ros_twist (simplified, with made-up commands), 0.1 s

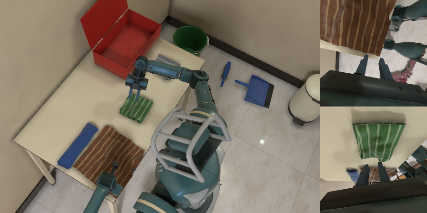R 469 -300 106, -9 50 -86, -95 -30 -8, 26. L 297 164 98, 1 -10 -99, -100 0 -1, 32. Base. Camera -18 490 1758, 18 -44 -88, -86 -50 7

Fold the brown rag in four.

right_twist: {linear: {x: -0.037, y: 0.053, z: 0.004}, angular: {x: -0.19, y: -0.17, z: 0.70}}
right_gripper: {position: 0.026}
left_twist: {linear: {x: 0.000, y: 0.000, z: 0.000}, angular: {x: 0.00, y: 0.00, z: 0.00}}
left_gripper: {position: 0.032}
cmd_vel: {linear: {x: 0.000, y: 0.000}, angular: {z: 0.00}}
